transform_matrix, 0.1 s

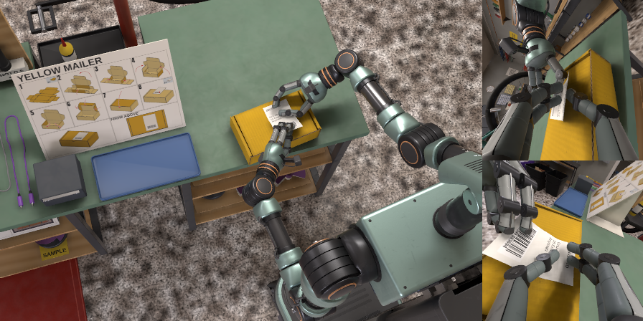R 582 59 924, 0 87 -50, 92 20 33, 10, tips 0 -14 145, 12 15 147, -12 14 146. L 506 72 939, 64 -72 -28, -49 -10 -86, 3, tips 0 12 146, 12 -8 146, -12 -8 146. Base. Camera -37 529 2583, 29 -17 -94, -41 -91 4
right matrix: -0.387 0.922 -0.005 0.582 0.460 0.198 0.865 0.059 0.799 0.333 -0.501 0.924; gripper: 0.010; thumb: 0.000 -0.014 0.145; index: 0.012 0.015 0.147; middle: -0.012 0.014 0.146
left matrix: -0.592 -0.494 0.637 0.506 -0.689 -0.099 -0.718 0.072 0.417 -0.864 -0.282 0.939; gripper: 0.003; thumb: 0.000 0.012 0.146; index: 0.012 -0.008 0.146; middle: -0.012 -0.008 0.146
base: 0.000 0.000 0.000

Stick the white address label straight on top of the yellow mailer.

right matrix: -0.366 0.931 -0.012 0.580 0.482 0.201 0.853 0.055 0.796 0.306 -0.522 0.906; gripper: 0.019; thumb: 0.000 -0.021 0.147; middle: -0.012 0.016 0.148
left matrix: -0.593 -0.498 0.633 0.503 -0.686 -0.100 -0.721 0.071 0.423 -0.861 -0.282 0.940; gripper: 0.019; thumb: 0.000 0.020 0.145; index: 0.012 -0.016 0.146; middle: -0.012 -0.016 0.146
